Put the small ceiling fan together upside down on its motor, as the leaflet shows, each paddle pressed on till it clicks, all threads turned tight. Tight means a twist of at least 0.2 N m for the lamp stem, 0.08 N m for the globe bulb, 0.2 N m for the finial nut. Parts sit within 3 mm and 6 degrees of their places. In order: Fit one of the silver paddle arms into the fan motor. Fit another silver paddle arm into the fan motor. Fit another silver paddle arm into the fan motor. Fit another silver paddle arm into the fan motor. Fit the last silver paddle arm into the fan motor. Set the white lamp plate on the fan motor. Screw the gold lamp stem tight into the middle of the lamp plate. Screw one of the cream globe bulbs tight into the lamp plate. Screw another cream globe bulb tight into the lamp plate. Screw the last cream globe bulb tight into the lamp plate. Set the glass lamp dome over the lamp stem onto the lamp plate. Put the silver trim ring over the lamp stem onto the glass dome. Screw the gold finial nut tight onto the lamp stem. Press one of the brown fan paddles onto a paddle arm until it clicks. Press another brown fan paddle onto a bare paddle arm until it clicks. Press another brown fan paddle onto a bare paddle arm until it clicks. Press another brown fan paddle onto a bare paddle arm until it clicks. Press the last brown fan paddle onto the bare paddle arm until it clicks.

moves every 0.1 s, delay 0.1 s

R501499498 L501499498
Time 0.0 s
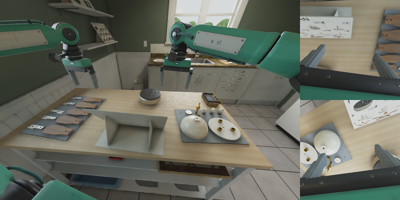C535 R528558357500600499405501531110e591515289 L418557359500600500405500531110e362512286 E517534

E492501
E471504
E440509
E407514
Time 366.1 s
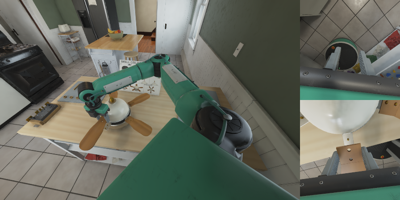C545 R430628329501600500596499473051e513561370 L365596158500600500457500590042e422560087 E453545

R500514499
hold
R502500500
hold
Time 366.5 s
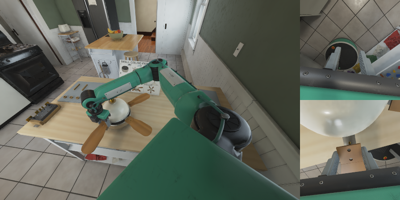C545 R429636329500600500596500472051e511566369 L365596158500600500457500590042e422560087 E453545

hold
hold
R502499501
R503499501
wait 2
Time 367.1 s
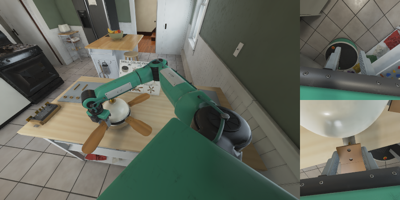C545 R429636329500600500596500472051e512566369 L365596158500600500457500590042e422560087 E453545

hold
R501506500500500499500
R501513500
R501515500
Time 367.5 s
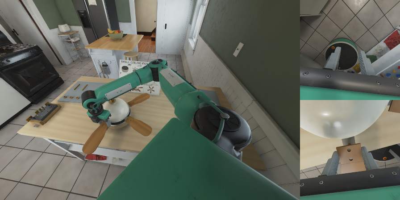C545 R429639329501600500596499472051e511567369 L365596158500600500457500590042e422560087 E453545

R501513501500501500500
R502511500
R502509500
hold
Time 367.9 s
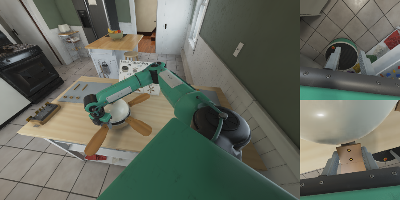C545 R429644329502600500596498472051e511570368 L365596158500600500457500590042e422560087 E453545

hold
hold
R501504500
R501507500
R502510500
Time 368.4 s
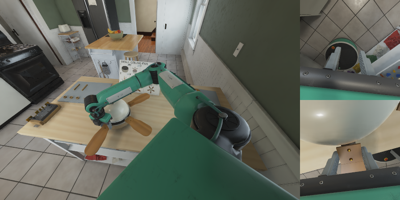C545 R429645329501600500596499472051e510570369 L365596158500600500457500590042e422560087 E453545

R502512500
R502513500
R502511501
R502508501e497500499
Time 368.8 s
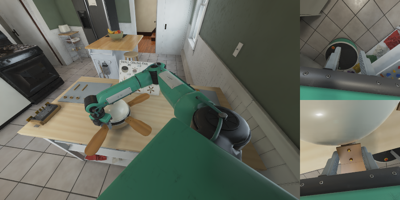C545 R428645330501600500596499472051e510571369 L365596158500600500457500590042e421560088 E453545

R502504501
R501499501
R501496500
R501495500
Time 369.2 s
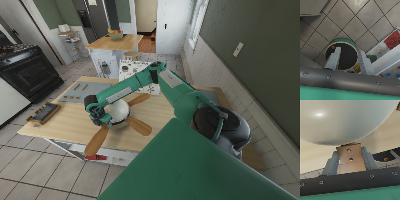C545 R429645329501600500596499472051e510569369 L365596158500600500457500590042e422560087 E453545

hold
hold
R501495500500500500514
hold
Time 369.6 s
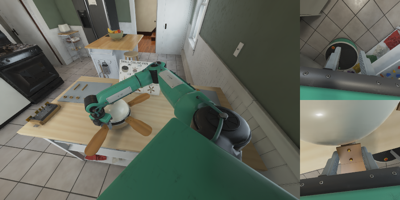C545 R429645329501600500596499472051e511569368 L365595158500600500457500590042e422560087 E453545

hold
hold
R502494501
R502482501
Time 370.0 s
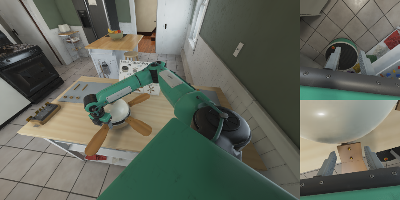C545 R429643329501600500596499472065e511569369 L365596158500600500457500590042e422560087 E453545

R504467501
R508454504500501500500
R514446509500504500500
R520444514500506500500
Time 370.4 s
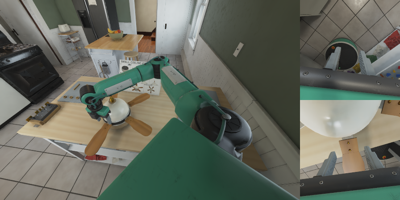C545 R432624331501600500595499469065e516560371 L365596158500600500457500590042e422560087 E453545

R528450520500507500500e532474506
R536459527500509500500e543479506
R543473532500512499500e551488505
R547488536500513499500e554498502
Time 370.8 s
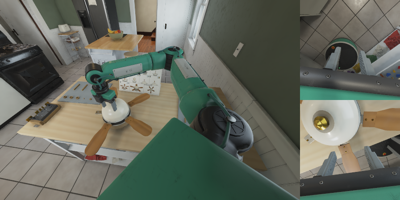C545 R444608340501600500591500458065e528552372 L365596158500600500457500590042e422560087 E453545

R549501538500513500500e556503498
R549511538500514500500e557507495 Le498501501
R548514536500514500500e553508492
R549516537500513500500e552508489
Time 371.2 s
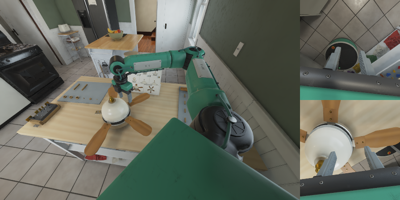C545 R467610358501600500579499438065e559553370 L365596158500600500457500590042e422560087 E453545

R549517537500513500500e548509486
R548517536500513500500e546506484
R548517536500513499500e542505483
R548516536501514499500e538503483
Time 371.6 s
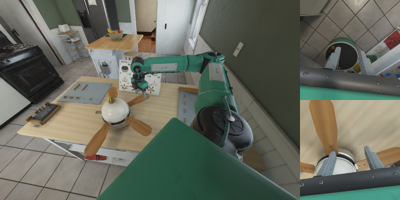C545 R486616372501600499567499426065e576556365 L365595158500600500457500590042e422560087 E453545

R547516536501514500500
R549516536501513500500
R548516536500513500500
R548516536500513500500
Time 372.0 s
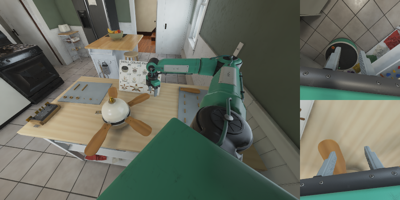C545 R507624388501600499550499413065e591557356 L365596158500600500457500590042e421560087 E453545

R547516536501513500500
R547516536501514500500
R547516536501514500500
R547516536501513500500
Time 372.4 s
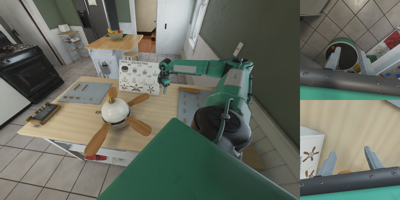C545 R528632404500600499531499405065e600558350 L365595158500600500457500590042e421560087 E453545

R548516536500513500500
R548516535500513500500
R546516535501513500500
R546516535501513499500
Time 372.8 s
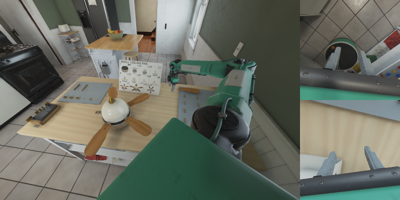C545 R549639420500600499511499401065e602558348 L365595158500600500457500590042e421560087 E453545

R546515536501513499500
R547515536501514500500
R545515534500513500500e481505515
R541514532501512500500e476506516
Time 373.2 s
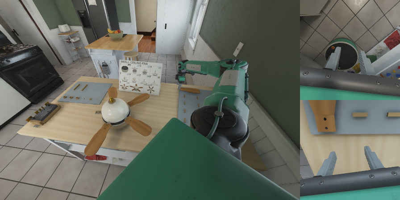C545 R570647435500600499491499400065e598560351 L365595158500600500457500590042e421560087 E453545

R535511528501510500500
R526509520501507499500
R515505512501505499500
R505501504
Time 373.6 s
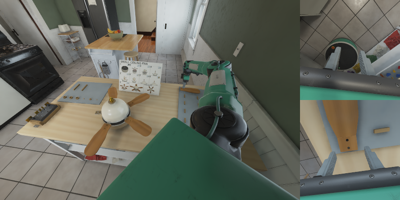C545 R584652446500600499477499403065e587564358 L365596158500600500457500590042e421560086 E453545

R501498500
hold
hold
hold
R499499499
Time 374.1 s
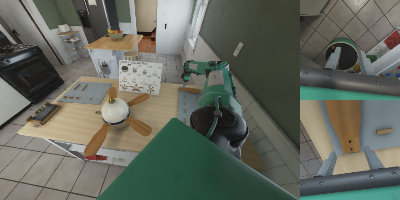C545 R585652447501600500476500403065e586565359 L365596158500600500457500590042e421560087 E453545

R498499498
R498499498
hold
hold
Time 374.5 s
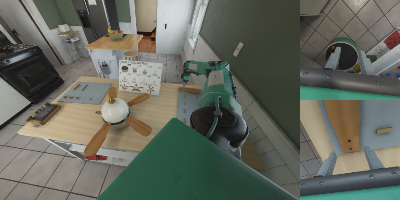C545 R584652446501600500476500403065e586565359 L365596158500600500457500590042e421560087 E453545

R500507499
R500515499
R500519499500500501500
R500520498
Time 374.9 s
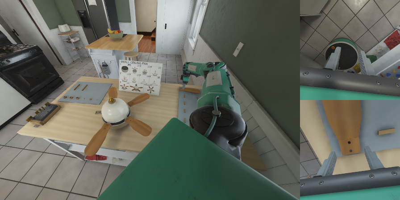C545 R584658446500600499476500403065e583568360 L365596158500600500457500590042e421560087 E453545

R500518498
R501513499
R501507499
hold
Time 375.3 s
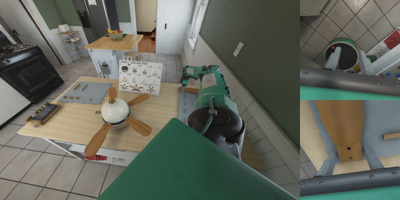C545 R584665446500600499476499403065e580572361 L365596158500600500457500590042e421560086 E453545

hold
R501498499500500500460
R500498499500500500460
R500499499500500500460
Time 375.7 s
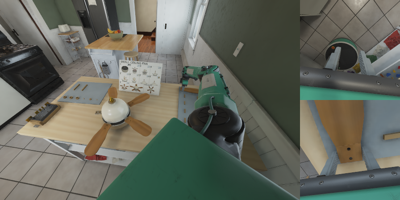C545 R584664446500600499476499403051e580572361 L365596158500600500457500590042e421560087 E453545

R501499499500500500490
R500499499500500500490
R500499499500500500490
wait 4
R500486499
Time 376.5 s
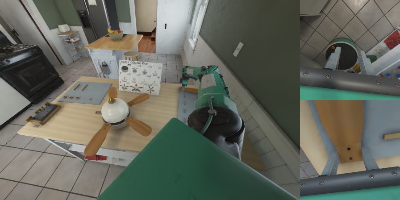C545 R584665446500600499476499403051e579572362 L365596158500600500457500590042e421560087 E453545

R498472497500499500500
R488461492500493500500
R475457485500486500500
R463461479500480500500
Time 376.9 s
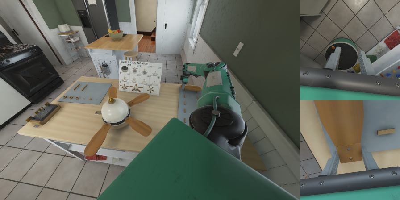C545 R580652444500600499484499401051e590563357 L365596158500600500457500590042e421560086 E453545

R454466475500475500500
R449470474500472500500
R449470474499472501500
R449470473499472501500
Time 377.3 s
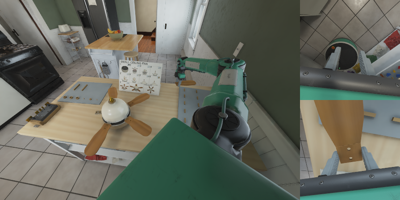C545 R563639436501600500516500401051e596559353 L365596158500600500457500590042e421560087 E453545

R450470473499472500500
R449469473500472500500
R449470473500473500500
R449470473499472500500
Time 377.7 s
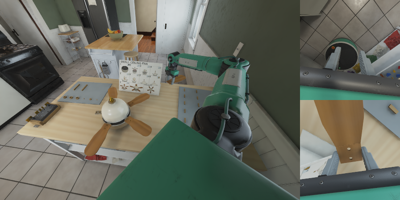C545 R541626425500600500555500417051e597558352 L365596158500600500457500590042e421560087 E453545

R449471473499472500500e484494511 Le500500499
R448474473500471501500e481494511
R447477472500471501500e477494514 Le499499500
R446482471499470500500e473495515
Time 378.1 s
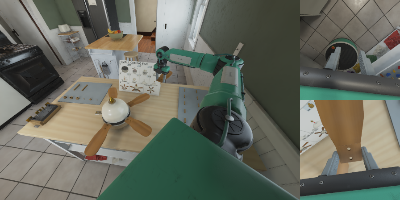C545 R518615414500600500585500448051e591557356 L365596158500600500457500590042e421560087 E453545

R445485471500470500500e470496516
R445488471500470500500e466495516
R444488470500469500500e462494516
R445488470500469500500e459494515
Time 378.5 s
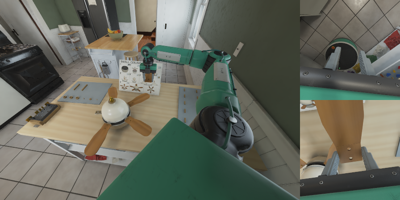C545 R494608402500600500600499491051e578554364 L365595158500600500457500590042e422560087 E453545

R446488471500470501500e458493513
R446489472500470501500
R445489471500470500500
R445489471500469500500
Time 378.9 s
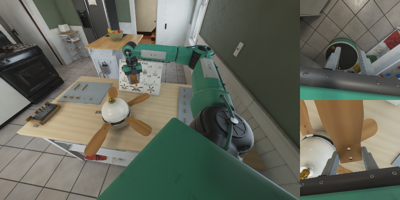C545 R469603390500600500593500538051e560550370 L365595158500600500457500590042e422560087 E453545

R444489471500469501500
R446489471500470501500
R446490470500470501500e445492498
R446497471500470501500
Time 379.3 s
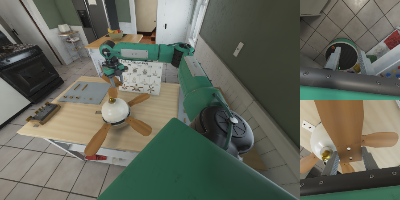C545 R441598376501600499561500579051e531547372 L365595158500600500457500590042e422560086 E453545

R447506472500470501500
R450521474500472500500
R455532477501475501500
R463543481501479501500
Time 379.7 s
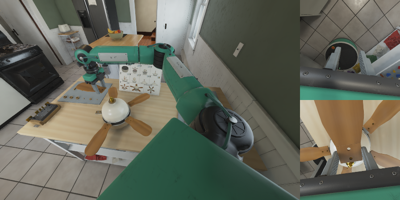C545 R418604365501600499521500598051e508551368 L365596158500600500457500590042e422560087 E453545

R472549485500483501500
R482553490500489501500
R491552495500494501500
R498542499
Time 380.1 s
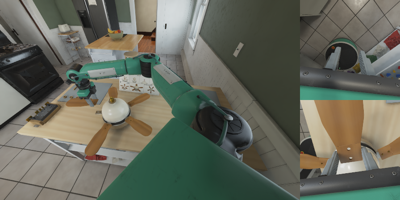C545 R407623359501600500499500600051e499559365 L365596158500600500457500590042e423560087 E453545

R501530501
R501515500
hold
hold
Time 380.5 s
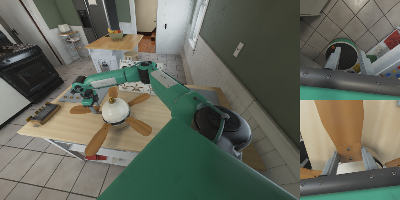C545 R405637358501600500497500600051e497567364 L365596158500600500457500590042e423560086 E453545

hold
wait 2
R503499501
R504499501
hold
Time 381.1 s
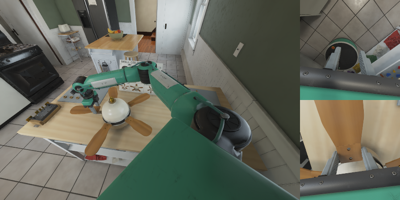C545 R406637359501600500497500600051e498566364 L365596158500600500457500590042e423560087 E453545

hold
hold
R501506500500499501500
R501513500
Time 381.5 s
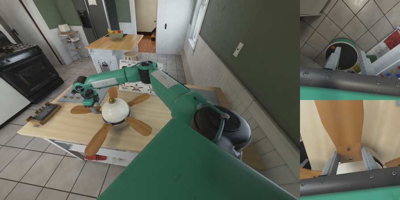C545 R406637359501600500497500600051e498567364 L365596158500600500457500590042e423560087 E453545

R501515500
R501512499
R501511499501500500500
R501508500
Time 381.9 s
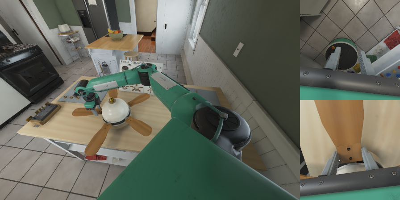C545 R406643359500600500497500600051e497570364 L365596158500600500457500590042e423560087 E453545

R502504500
hold
hold
R501504500
R501507500
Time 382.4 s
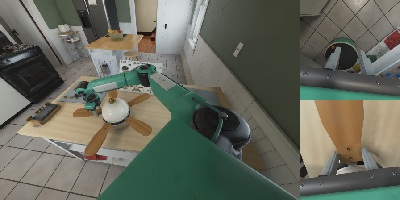C545 R406645359501600500497500600051e497571363 L365596158500600500457500590042e422560087 E453545

R501510500
R501512500e499502499
hold
R501511500
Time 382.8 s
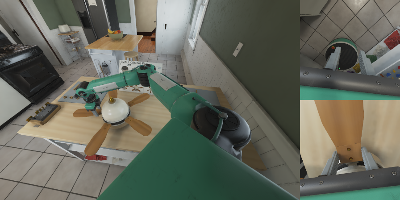C545 R405645359500600500497500600051e496570364 L365596158500600500457500590042e421560087 E453545

R501507500
R501503500
R501499500
R501496500
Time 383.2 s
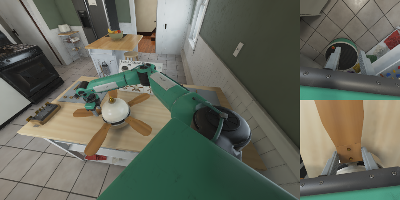C545 R406645359500600500497500600051e496570364 L365596158500600500457500590042e422560087 E453545

R501495500
hold
hold
R501495500500500500514
hold
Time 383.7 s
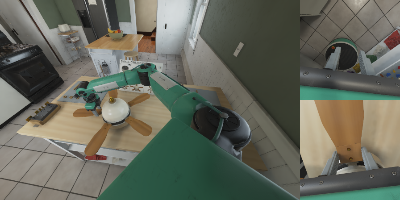C545 R406645359500600500497500600051e497569363 L365595158500600500457500590042e423560086 E453545

hold
hold
R502494500
R502483500
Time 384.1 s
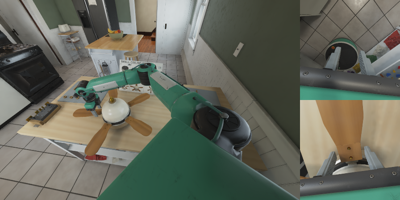C545 R406644359500600500497500600065e497569364 L365596158500600500457500590042e423560087 E453545

R504470498
R507457496
R512450493
R518446490
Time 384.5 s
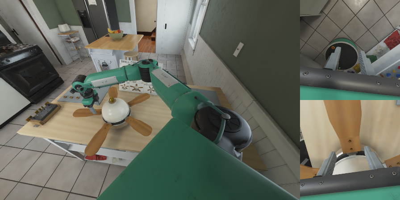C545 R408628357500600501497499600065e501560366 L365596158500600500457500590042e423560087 E453545

R520449489
R521453489
R519462490
R515472491
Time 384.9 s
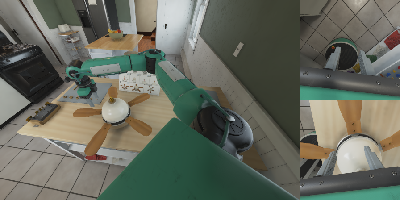C545 R414609353500600501497499600065e507553368 L365595158500600500457500590042e422560087 E453545

R510483494
R505492497
R502498500
hold
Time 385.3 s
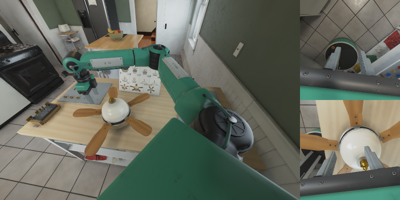C545 R418601351500600501497499600065e510549369 L365595158500600500457500590042e422560087 E453545

hold
hold
hold
hold
